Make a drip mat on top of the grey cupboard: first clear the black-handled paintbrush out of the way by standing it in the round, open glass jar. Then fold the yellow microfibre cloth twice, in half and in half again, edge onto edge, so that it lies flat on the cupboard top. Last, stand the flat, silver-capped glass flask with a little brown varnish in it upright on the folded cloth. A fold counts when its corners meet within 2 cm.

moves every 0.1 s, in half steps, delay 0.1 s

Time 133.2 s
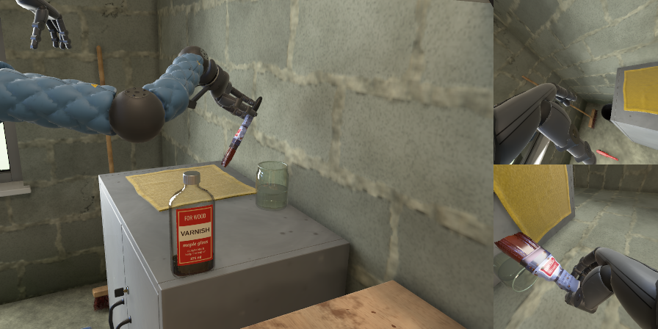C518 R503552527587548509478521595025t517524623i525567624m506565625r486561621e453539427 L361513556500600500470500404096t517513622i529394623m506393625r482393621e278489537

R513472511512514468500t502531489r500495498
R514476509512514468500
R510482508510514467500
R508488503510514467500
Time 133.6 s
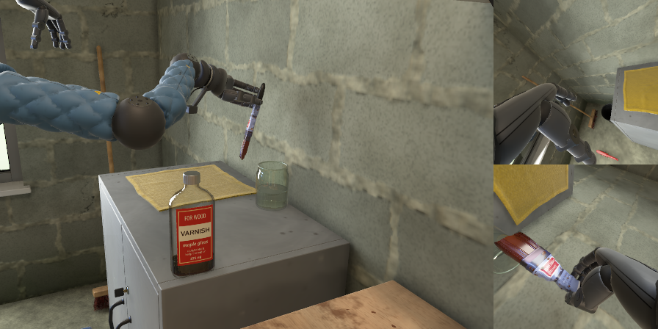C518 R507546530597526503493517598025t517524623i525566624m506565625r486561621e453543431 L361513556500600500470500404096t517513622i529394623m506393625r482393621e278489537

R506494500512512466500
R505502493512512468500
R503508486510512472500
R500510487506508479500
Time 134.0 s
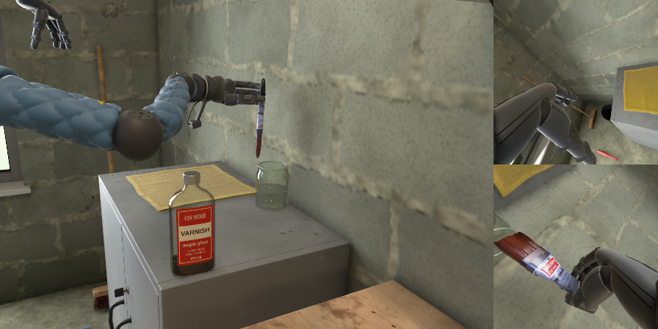C518 R509545530600502494505509599025t517524623i525566624m506565625r486561621e451549433 L361513556500600500470500404096t517513622i529394623m506393625r482393621e278489537

R500508489504506484500
R499502491503504491500
hold
hold
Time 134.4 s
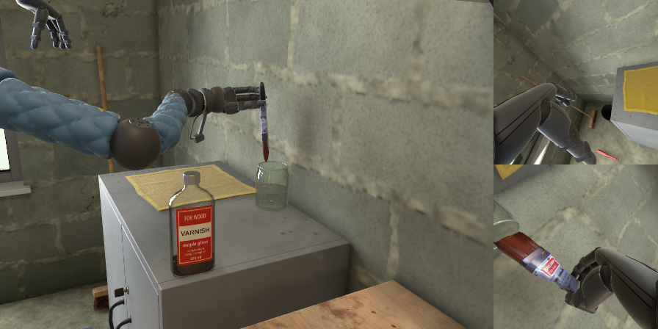C518 R509547528599491490511504599025t517524623i525566624m506565625r486561621e450553432 L361513556500600500470500405096t517513622i529394623m506393625r482393621e278489537

R497498497
R501508496500500494500
R505522498500502487500
R505542498
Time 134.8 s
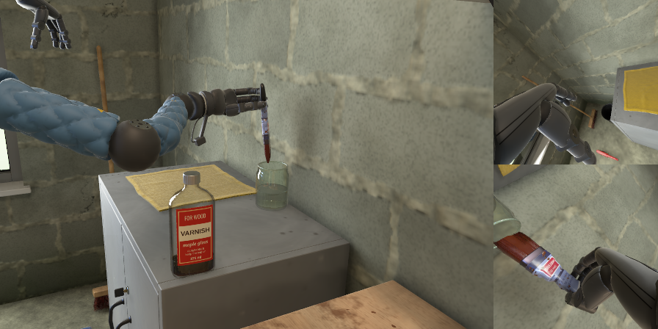C518 R510547527599489489511503599025t517524623i525566624m506565625r486561621e450553432 L361513556500600500470500404096t517513622i529394623m506393625r482393621e278489537

R505554498501500496500
R504558495
R504556495
R503552497
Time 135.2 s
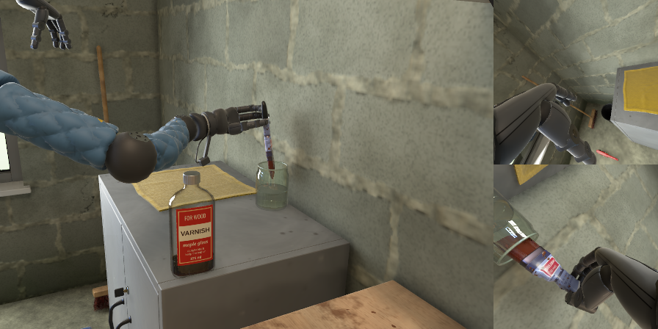C518 R512559527598485489512502599025t517524623i525566624m506565625r486561621e448559432 L361513556500600500470500404096t517513622i529394623m506393625r482393621e278489537

R503550497
R503546499
R503544499
R503536497
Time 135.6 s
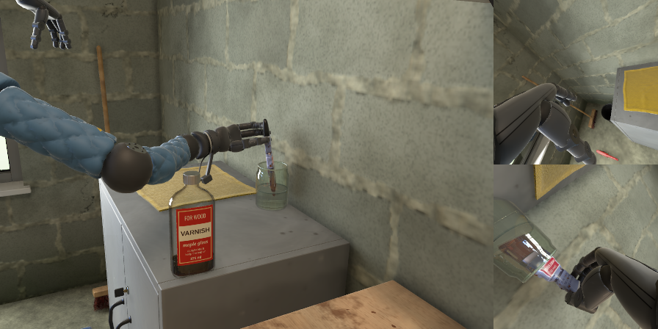C518 R513572527598485489512502599025t517524623i525566624m506565625r486561621e445564433 L361513556500600500470500405096t517513622i529394623m506393625r482393621e278489537

R501526496
R499512497
hold
hold
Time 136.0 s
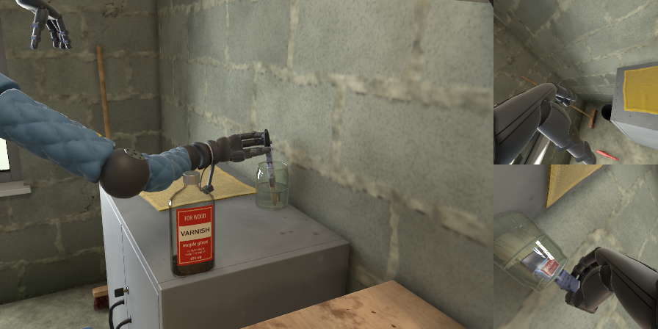C518 R514578527598485489512502599025t517524623i525566624m506565625r486561621e444567434 L361513556500600500470500404096t517513622i529394623m506393625r482393621e278489537

hold
Rt501530490
R498494499
hold
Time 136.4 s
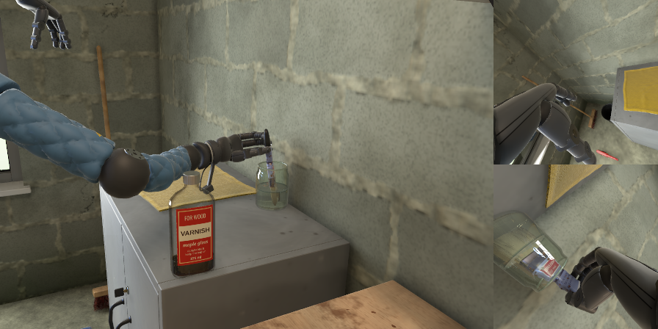C518 R514577527598485489512502599025t516524623i525566624m506565625r486561621e444567434 L361513556500600500470500404096t517513622i529394623m506393625r482393621e278489537

hold
hold
Rt501516496i499492498m500494498r500498499
Rt501500500i500500501m500499500r500499500
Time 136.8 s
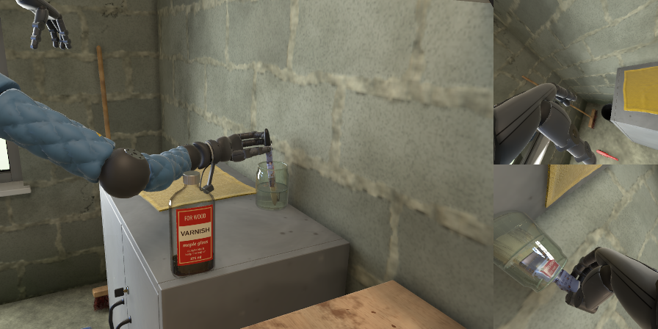C518 R514577527598485489512502599025t516524624i525566624m506565625r486561621e444567434 L361513556500600500470500404096t517513622i529394623m506393625r482393621e278489537

Rt500499500i500501500m500501500r500501500
Rt500499500i500502500m500502500r500502500
Rt499499500i500502500m500503500r500503500
Rt500498500i500503500m500503500r500503500
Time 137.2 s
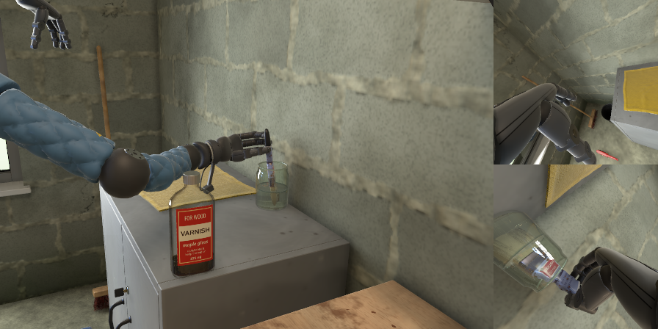C518 R514577527598485489512502599030t516521624i525568625m506567625r486563621e444567434 L361513556500600500470500404096t517513622i529394623m506393625r482393621e278489537

Rt500493500i501508500m500509500r499512500
Rt501492500i501510500m500510500r499513500
Rt501495500i501507500
Rr499506500
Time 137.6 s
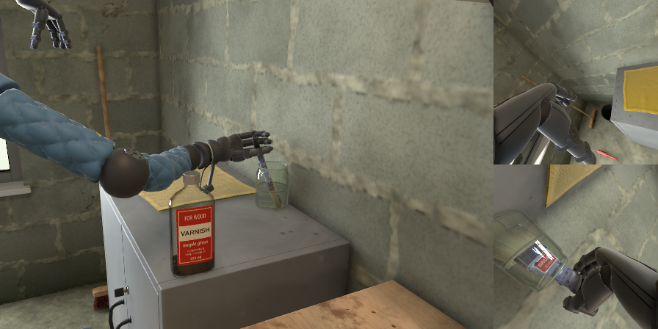C518 R514577527598485489512502599046t516515624i526577625m506577625r485575621e444567434 L361513556500600500470500404096t517513622i529394623m506393625r482393621e278489537

Ri500501500
hold
hold
hold
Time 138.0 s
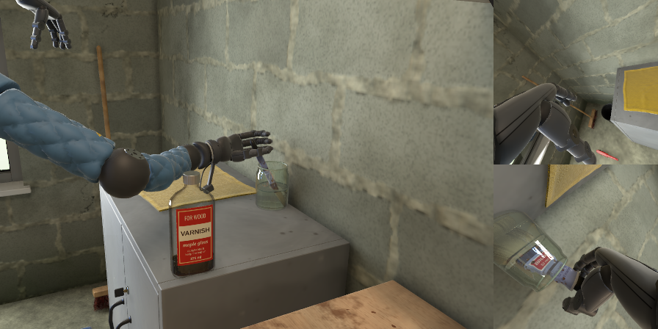C518 R514577527598485489512502599048t517514624i526578625m506579625r485579621e444567434 L361513556500600500470500404096t517513622i529394623m506393625r482393621e278489537

hold
hold
hold
hold
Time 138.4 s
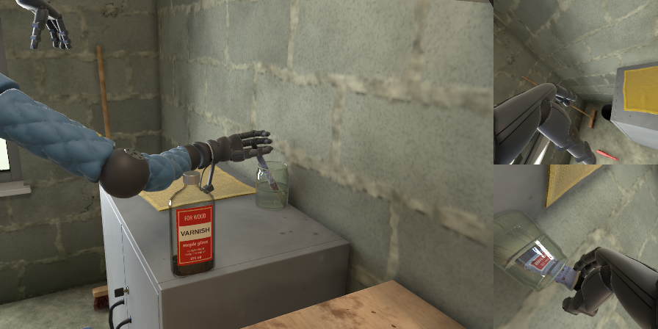C518 R514577527598485489512502599048t517514624i526579625m506579625r485579621e444567434 L361513556500600500470500404096t517513622i529394623m506393625r482393621e278489537

R483482500
R468464501
R459448502
R456438503
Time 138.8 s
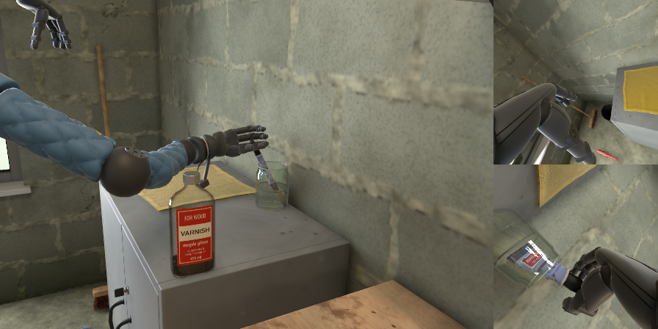C518 R510573527598485489512502599048t517514624i526579625m506579625r485579621e444566433 L361513556500600500470500405096t517513622i529394623m506393625r482393621e278489537

R456420503
R454412504499500502500e514470503
R448430513498496512500
R447458523496492524500
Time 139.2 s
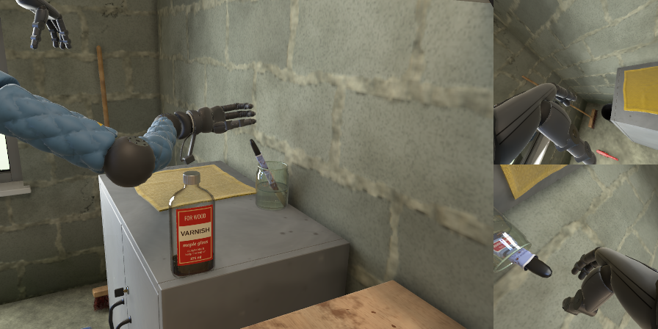C518 R500557529599487489511503599048t517514624i526579625m506579625r485579621e447561432 L361513556500600500470500404096t517513622i529394623m506393625r482393621e278489537

R453484530493490531500
R459498532493490536500
R459506530493490536500
R459506530494490534500
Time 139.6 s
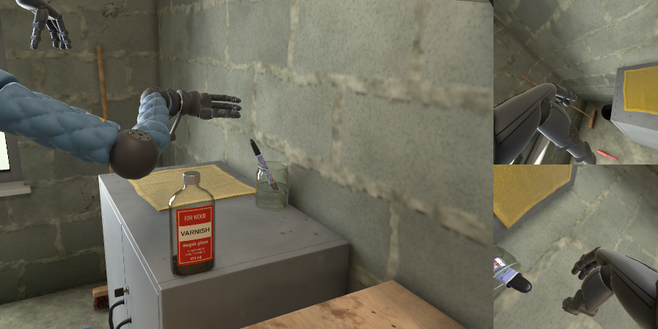C518 R491555536599511497502510600048t517514624i526579625m506579625r485579621e448559437 L361513556500600500470500404096t517513622i529394623m506393625r482393621e278489537

R461506531494490534500
R461506531493490536500
R462506529495490537500
R462508529495490537500
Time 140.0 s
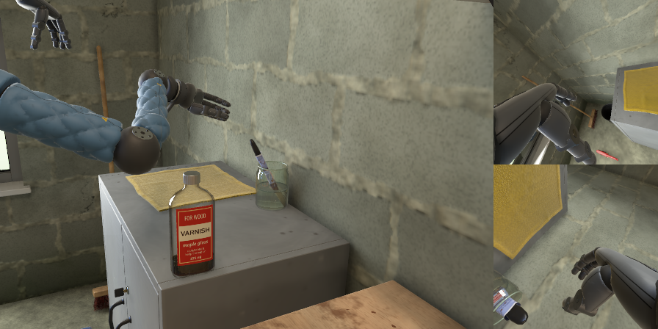C518 R483558543593536503492514599048t517514624i526579625m506579625r485579621e447559445 L361513556500600500470500404096t517513622i529394623m506393625r482393621e278489537

R463508531493490536500
R463506531494490534500
R463506531494490534500
R463506531493490536500
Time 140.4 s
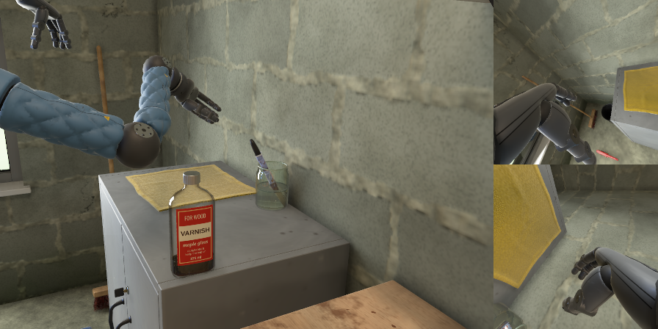C518 R474562550580560507480515597048t517514624i526579625m506579625r485579621e445558454 L361513556500600500470500404096t517513622i529394623m506393625r482393621e278489537

R463508531493490536500
R461510532493490536500
R457510536494490534500
R457510537494490534500
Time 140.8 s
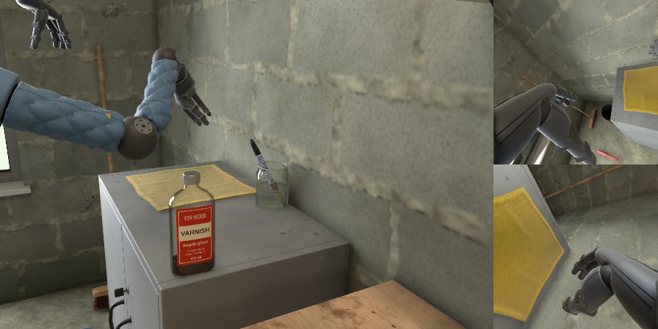C518 R466565558560580508469513594048t517514624i526579625m506579625r485579621e442557463 L361513556500600500470500404096t517513622i529394623m506393625r482393621e278489537

R456512539493490536500
R453514541493490536500
R450516544494490534500
R449516545494490534500
